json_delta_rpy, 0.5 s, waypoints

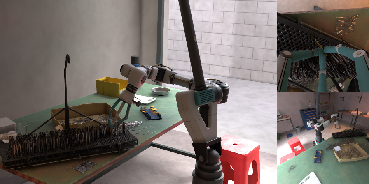R 371 353 157, 16 47 -87, 26 83 50, 0, tips 0 -4 199, 8 4 199, -6 3 200. Base. Camera -1056 1460 843, 71 -65 -27, -67 -74 1

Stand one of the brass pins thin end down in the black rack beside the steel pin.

{"arm": {"position": {"x": 1.2, "y": 0.4, "z": -29.1}, "rotation": {"roll": 0.0, "pitch": 0.1, "yaw": 0.5}, "thumb": {"thumb_x": 0.0, "thumb_y": 0.5, "thumb_z": -0.2}, "index": {"index_x": -3.4, "index_y": -1.1, "index_z": -1.0}, "middle": {"middle_x": 2.7, "middle_y": -0.9, "middle_z": -1.0}}, "base": {"forward": -0.1, "left": 0.0, "turn_left": 0.0}}
